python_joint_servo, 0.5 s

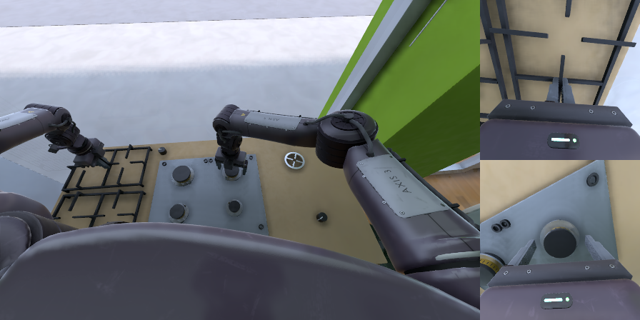R joints 80 -10 -107 62 -72 -2 -13, 452 108 910, 0 0 -100, -7 -100 0, 100. L joints 85 76 -120 57 -59 17 1, 379 657 906, 0 0 -100, 97 26 0, 6. Torso joints 840. Base. Head 10 58. Camera 124 17 1536, 52 9 -85, 17 -98 0
right.servo_j([1.391, -0.181, -1.860, 1.077, -1.256, -0.038, -0.225])
right.gripper.move(0.100)
left.servo_j([1.487, 1.327, -2.099, 0.990, -1.028, 0.302, 0.016])
left.gripper.move(0.006)
torso.move(0.840)
base.move(0.000, 0.000, 0.000)
head.move(0.174, 1.014)

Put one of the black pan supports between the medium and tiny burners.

right.servo_j([1.405, -0.169, -1.846, 1.103, -1.269, -0.038, -0.213])
right.gripper.move(0.108)
left.servo_j([1.514, 1.344, -2.091, 1.008, -1.059, 0.283, 0.006])
left.gripper.move(0.000)
head.move(0.175, 1.014)
